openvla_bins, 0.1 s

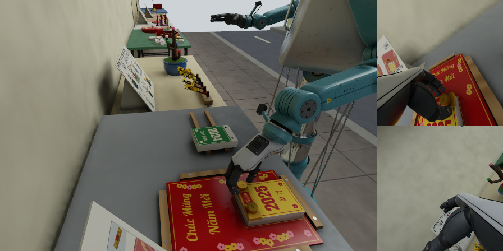R 165 -512 1024, -60 40 -69, -80 -34 50, 96, tips 15 -12 123, 21 106 124, 4 106 125. L 133 142 527, 0 84 55, 85 -29 45, 35, tips 15 -22 124, 24 -72 125, 6 -72 125. Base. Camera 459, 0 -84 -54

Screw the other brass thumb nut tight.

128 128 128 128 128 128 255 128 128 128 128 128 128 128 128 128 128 128 128 128 93 106 94 128 128 128 128 128 128 128 128 128 128 128 128
